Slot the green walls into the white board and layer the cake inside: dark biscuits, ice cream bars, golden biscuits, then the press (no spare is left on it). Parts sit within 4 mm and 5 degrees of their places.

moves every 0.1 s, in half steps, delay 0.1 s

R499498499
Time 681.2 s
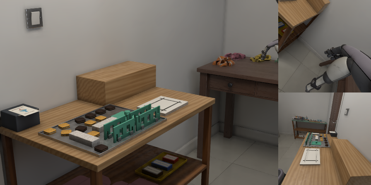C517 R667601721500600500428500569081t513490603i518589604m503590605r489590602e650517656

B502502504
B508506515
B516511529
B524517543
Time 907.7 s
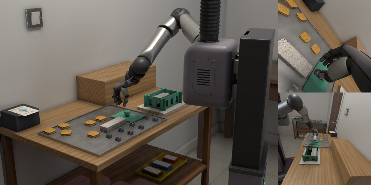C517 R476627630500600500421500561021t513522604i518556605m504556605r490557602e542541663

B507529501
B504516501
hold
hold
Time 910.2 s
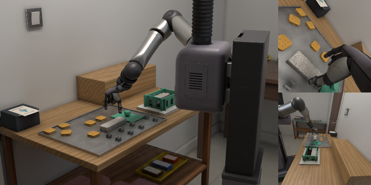C517 R469630622500600500420500561041t513503605i513576605m506537562r491534556e532543652

R501534501t500507500i500494500
R501534501t501518498i501484498m500500498r500500498
R500528500t500501500i500499500m499500500r499500500
R500518500i500505500m500500501
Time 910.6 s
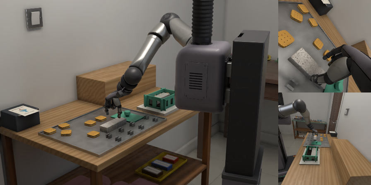C517 R469636622500600500420500560022t513515605i513563605m506537561r492534554e530546652

Rr500500501
hold
hold
hold
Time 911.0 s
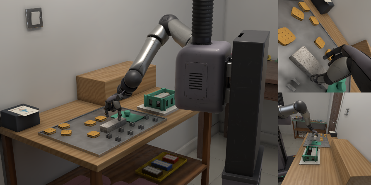C517 R469638623500600500420500560033t513508605i513571605m506537563r492534555e529547652

R499510499
R499522499
R499530499
R500528497
R500520497
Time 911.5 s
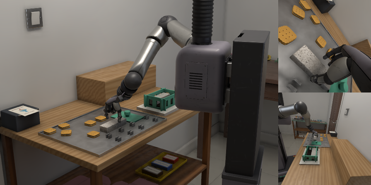C517 R469640623500600500420500560034t513508605i513571605m506537563r492534555e528548652

hold
hold
hold
hold
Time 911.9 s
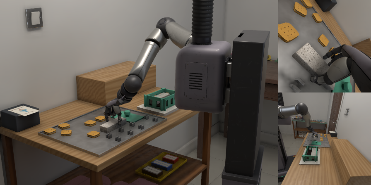C517 R469643623500600500420500560034t513508605i513571605m506537563r492534555e527550651

Rt500503499i500495500
R500500497
Rt500503500i500495500
Rt500504500i500495500
Rt500504500i500495500
